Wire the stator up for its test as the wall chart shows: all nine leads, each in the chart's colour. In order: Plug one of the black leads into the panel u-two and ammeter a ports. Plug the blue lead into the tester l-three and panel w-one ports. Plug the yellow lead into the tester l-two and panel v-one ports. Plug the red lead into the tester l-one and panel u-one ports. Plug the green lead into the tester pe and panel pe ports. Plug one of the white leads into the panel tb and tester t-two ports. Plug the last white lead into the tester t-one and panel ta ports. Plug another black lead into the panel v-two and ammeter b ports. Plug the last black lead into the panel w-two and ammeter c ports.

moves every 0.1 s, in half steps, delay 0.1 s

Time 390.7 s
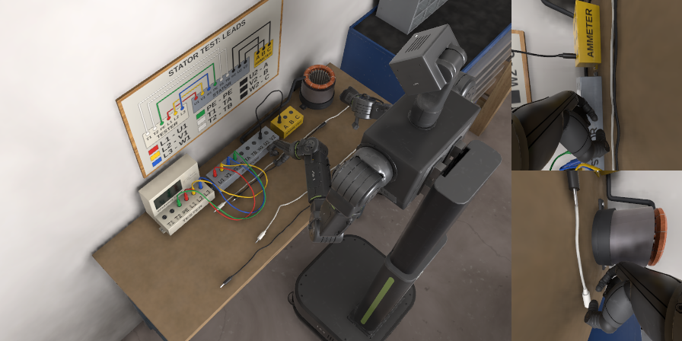C558 R596877567543573554422500562008t514525590i515554592m506536562r492534555l482533548e663829502 L515876498435572475536500407009t515476590i515446592m505463562r492466556l482467550e553836412

hold
hold
R502500499l501500501
R503512500
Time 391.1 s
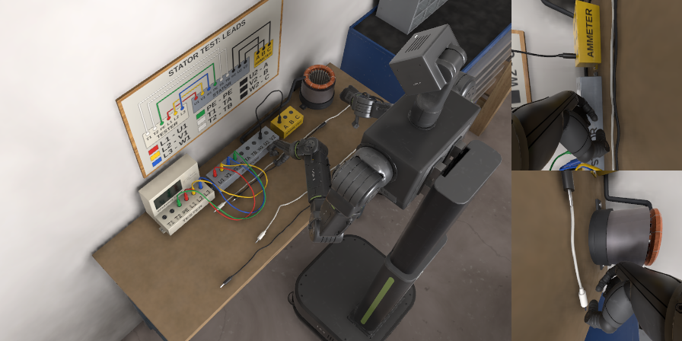C558 R596876567543573554422500562008t514525590i515554592m506536562r492533556l482533549e663829502 L515876498435572475536500407009t515476590i515446592m505463562r492466556l482467550e553836412

R504526505
R502532503
R501530502
R500518497
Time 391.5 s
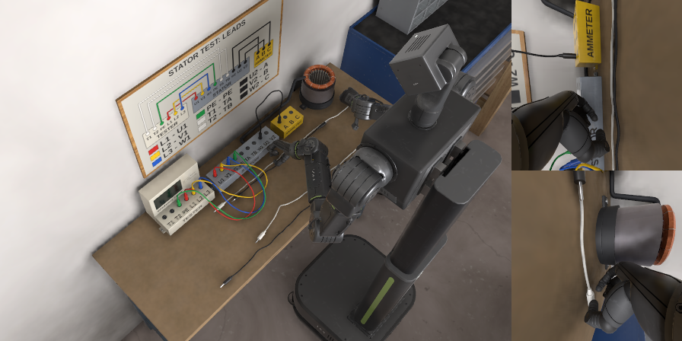C558 R596880568543572554422500562008t514525590i515554592m506536562r492533556l482533550e663829502 L515876498435572475536500407009t515476590i515446592m505463562r492466556l482467550e553836412

hold
hold
hold
R500498497t500501500i500498499
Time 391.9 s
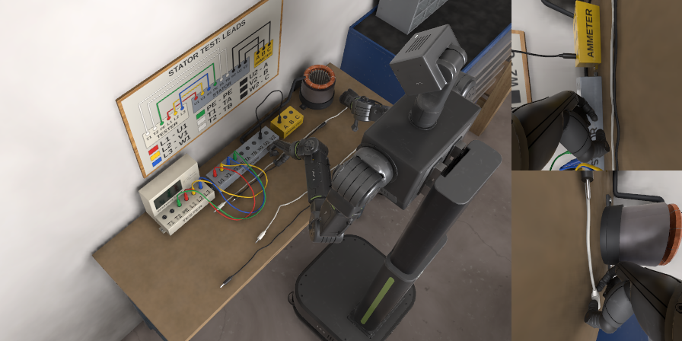C558 R596882568543572554422500562008t514525590i514554592m506536562r492533556l482533550e662829501 L515876498435572475536500407009t515476590i515446592m505463562r492466556l482467550e553836412

R500494497t501504500i501495500
hold
Ri500495500
R502488499t500502500i501495500
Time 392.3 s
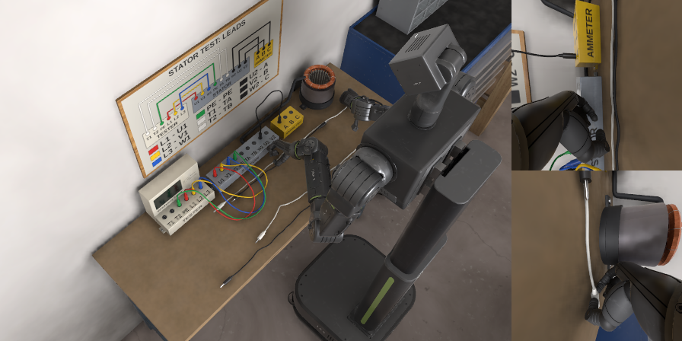C558 R596881568543573554422500562003t515528590i515550592m506536562r492533556l482533550e662829501 L515876498435572475536500407009t515476590i515446592m505463562r492466556l482467550e553836412

R500480497t500501499i501496498
R498468494t501510494i502489493m500500498r500500498l500500498
R494464492t502517489i503484488m500500497
R495472494t502520487i504483487r500500497
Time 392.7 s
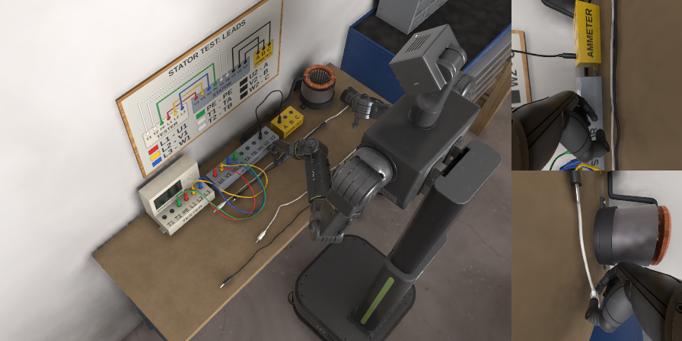C558 R596878568543573554422500562002t515528590i515548591m506536561r492533555l482533549e663829502 L515876498435572475536500407009t515476590i515446592m505463562r492466556l482467550e553836412

Rt503522486i505480486m500500497l500500498
Rm500500497r500500498
Rr500500498l501500498
Rt504522485i505480485m500500497r500500498l501501498
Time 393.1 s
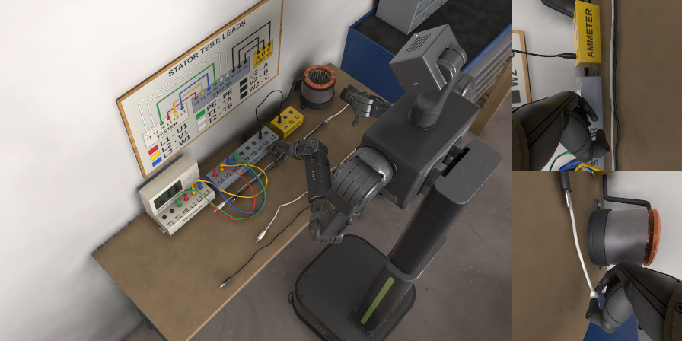C558 R595875567543573554422500562001t514528591i515547592m506536557r492533552l482533547e663829502 L515876498435572475536500407009t515476590i515446592m505463562r492466556l482467550e553836412

hold
Rt503520487i504482487m500500497r500500498l500500498
Rt503518488i504483488r500500498l500500498
Ri504484489m500501498
Rt502517489i503485489r500501498
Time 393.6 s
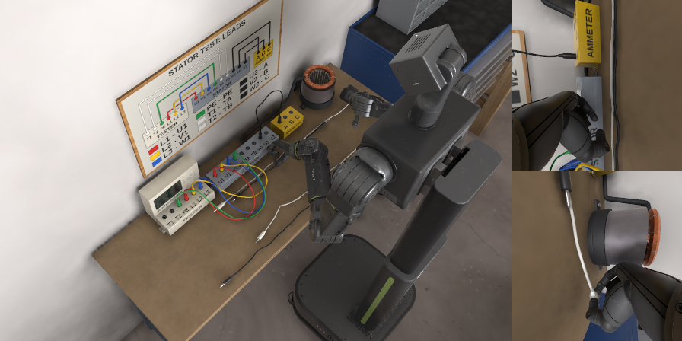C558 R595875567543573554422500562001t514528591i515547592m506536554r492533549l482534544e663829502 L515876498435572475536500407009t515476590i515446592m505463562r492466556l482467550e553836412

Rt502516490i503485490m500501499l500501499
Ri503486490
Rr500501499
hold
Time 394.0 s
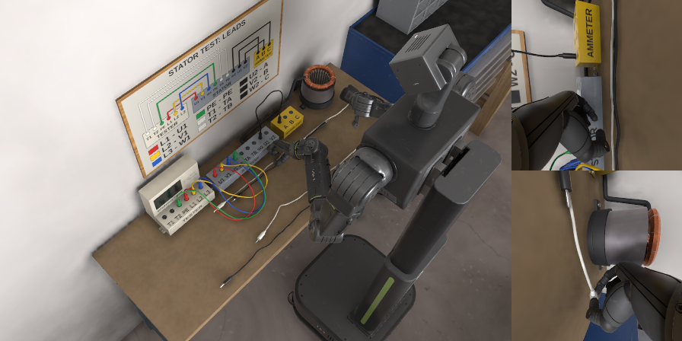C558 R595875567543573554422500562002t514528591i516547592m506538552r492534548l482535543e663829502 L515876498435572475536500407009t515476590i515446592m505463562r492466556l482467550e553836412

R500500497t502515491i502486491r499501500
R500510497r499501500
R500520497
R500528497e494502502
R500528497
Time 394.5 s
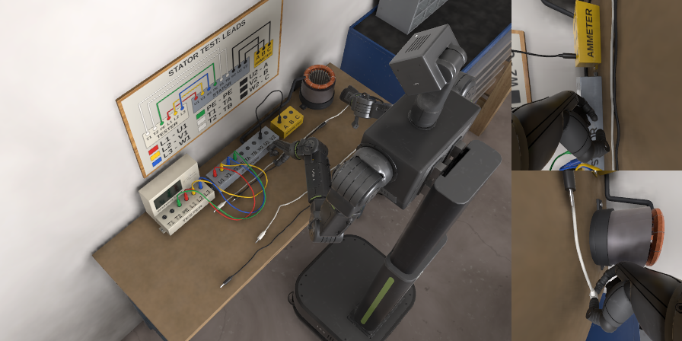C558 R595877567543573554422500562002t514528591i517547593m506538552r491535547l482535543e663829502 L515876498435572475536500407009t515476590i515446592m505463562r492466556l482467550e553836412

R500520497
hold
hold
hold
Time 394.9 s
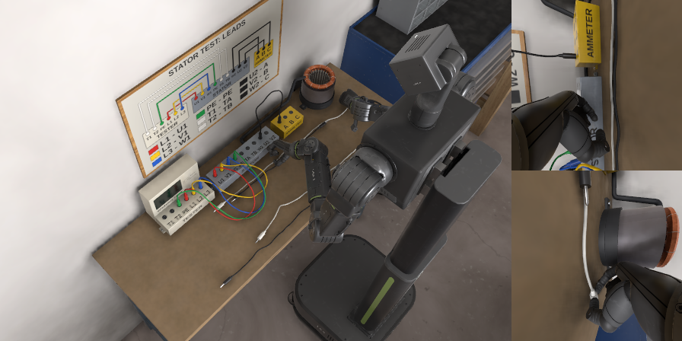C558 R595881567543572554422500562002t514528590i517548593m506538552r491535547l482535543e662829502 L515876498435572475536500407009t515476590i515446592m505463562r492466556l482467550e553836412

hold
Rt502508496i501493496
R502498499t501500500i500499500
Rt500499500i500501500
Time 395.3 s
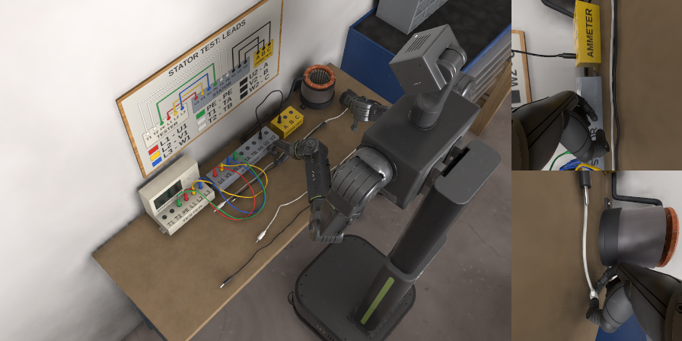C558 R595881567543573554422500562002t514528590i517548593m506538552r491535547l482535543e662829502 L515876498435572475536500407009t515476590i515446592m505463562r492466556l482467550e553836412

Rt500498500i500502500
R502498499501500502500t500497500i500503500
Rt500497500i500503500
R499498498t500496500i499505499m500499504r500500501l500499503
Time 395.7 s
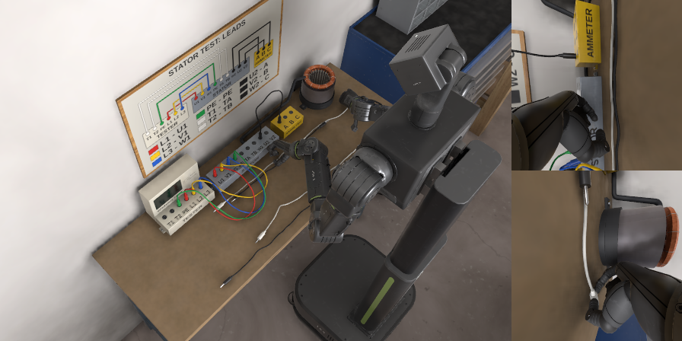C558 R596881567543573554422500562004t514527590i517549593m506538552r491535547l482535543e662829502 L515876498435572475536500407009t515476590i515446592m505463562r492466556l482467550e553836412

R499498498500500500500t500499500i498504499m500500505r500499505
Rm500500505l500498505
Rm500500505r500499503
Rt500501500m500500505r500500502l500500502
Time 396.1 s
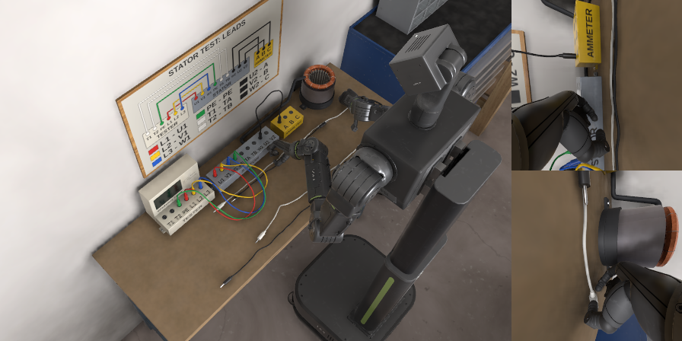C558 R595881568543573554422500562009t514524591i515554592m506537557r491534551l482534546e662829502 L515876498435572475536500407009t515476590i515446592m505463562r492466556l482467550e553836412

Rr500500502l500500501
Rl501500501
Rr500500502
R502494499l501500501
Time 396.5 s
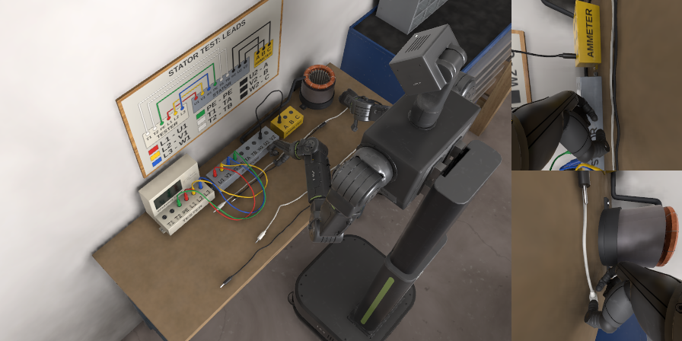C558 R595881568543573554422500562009t514525591i515555592m506537562r491534554l482533548e662829502 L515876498435572475536500407009t515476590i515446592m505463562r492466556l482467550e553836412

R502484499l500500501
R500476497r500500501
R500472497
R500476497
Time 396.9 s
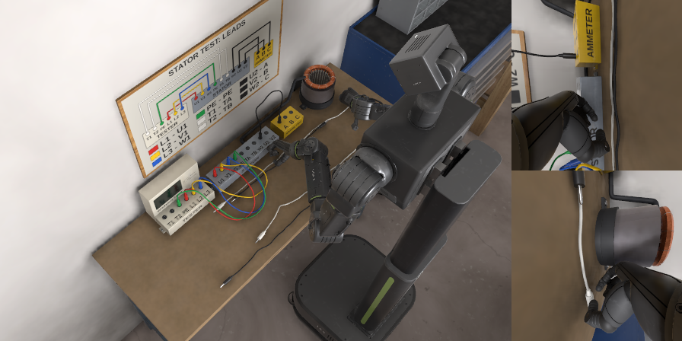C558 R596879568543573554422500562009t514525591i515555592m506537562r491534555l482533550e663829502 L515876498435572475536500407009t515476590i515446592m505463562r492466556l482467550e553836412

hold
hold
hold
R502512499
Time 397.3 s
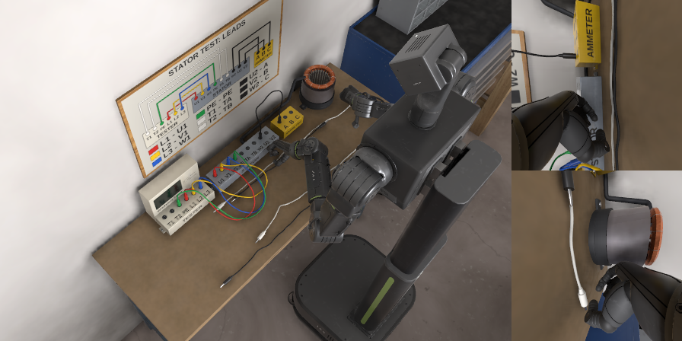C558 R596876568543573554422500562009t514525591i515555592m506537562r491534555l482533550e664828502 L515876498435572475536500407009t515476590i515446592m505463562r492466556l482467550e553836412

R504526499
R504532499
R502528499
R500516497
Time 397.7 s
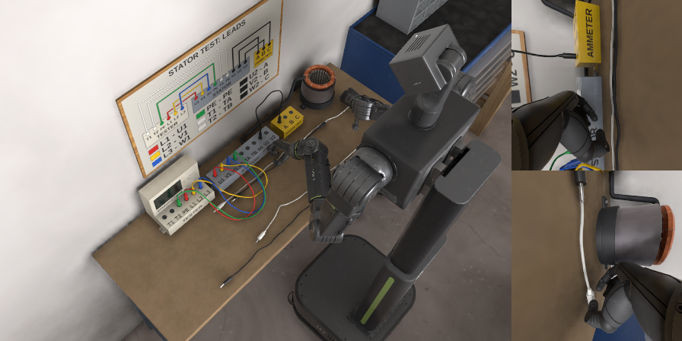C558 R596880568543573554422500562009t514525591i515555592m506537562r491534555l482533550e663829502 L515876498435572475536500407009t515476590i515446592m505463562r492466556l482467550e553836412

R500506497
hold
Ri500499500
Rt501500500
Rt501502500i500497500
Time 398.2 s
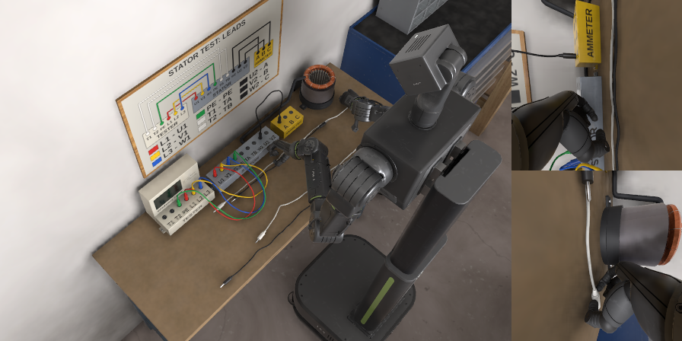C558 R596882568543573554422500562009t514525590i515555592m506537562r491534555l482533550e662829501 L515876498435572475536500407009t515476590i515446592m505463562r492466556l482467550e553836412

R500498497t501504500i501495500
R500496497
Ri501495500
R502494499t500502500i500495500
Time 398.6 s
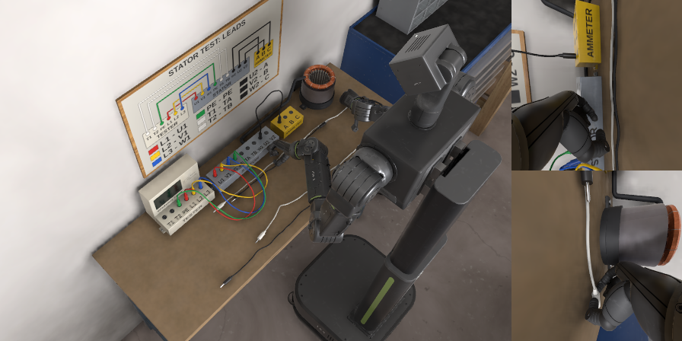C558 R596882568543573554422500562004t515528590i515551592m506537562r491534555l482533550e662829501 L515876498435572475536500407009t515476590i515446592m505463562r492466556l482467550e553836412

R502488499t500501498i500496497
R500480497t501511493i502488492m500499498r500500498l500500498
R498470494t503520487i505482486m500500497l501500498
R494464492t503522486i503481485r500500498
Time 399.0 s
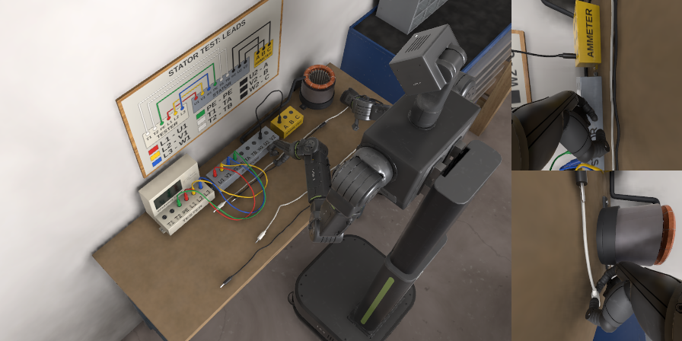C558 R596879568543573554422500562002t514528590i518548591m506537561r491534554l482533549e663829502 L515876498435572475536500407009t515476590i515446592m505463562r492466556l482467550e553836412

R494472492i501481486m500500497r500500498l501501498
Rt504517490i503483489m500500497r500500498
Rt504512494i502487493r500500498l500500498
Rt504511494i502489493m500500497r500500498l500500498
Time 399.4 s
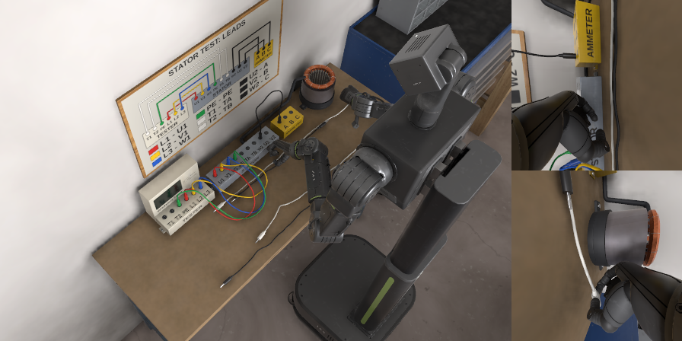C558 R595875567543573554422500562002t513529590i516549592m506537558r491534552l482534547e664829502 L515876498435572475536500407009t515476590i515446592m505463562r492466556l482467550e553836412

Rt503511494r500500498
Ri502489494m500500498r500500498l500500498
Rm500500498r500501498
hold
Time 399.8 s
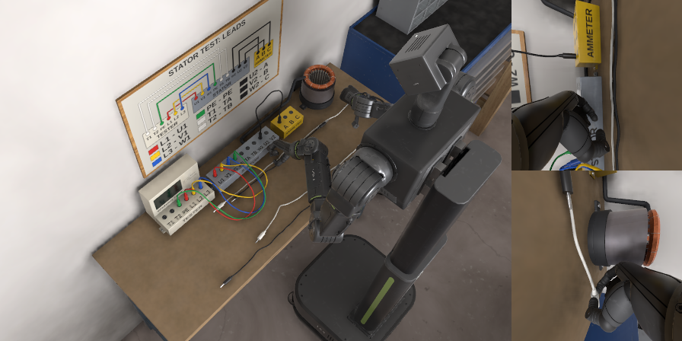C558 R595875567543573554422500562002t515528591i516548592m506537555r492534550l482534545e663829502 L515876498435572475536500407009t515476590i515446592m505463562r492466556l482467550e553836412

hold
Rm500501499r500501498l500501499
R503484500500500503500
R505452504501498507500
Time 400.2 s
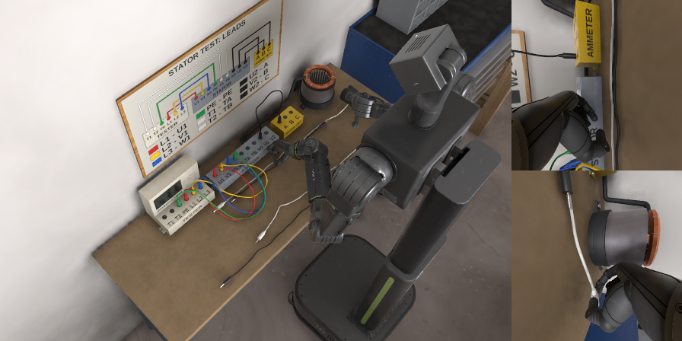C558 R595875567543573554422500562002t515528590i517548592m506537553r492535548l482534544e663829502 L515876498435572475536500407009t515476590i515446592m505463562r492466556l482467550e553836412

R509418508501496512500
R511400511501496514500t501512493i501489493l500501500e540468529
R511396514499496516500t502515491i502487491r500501500
R511396514499496516500t502517489i502485489
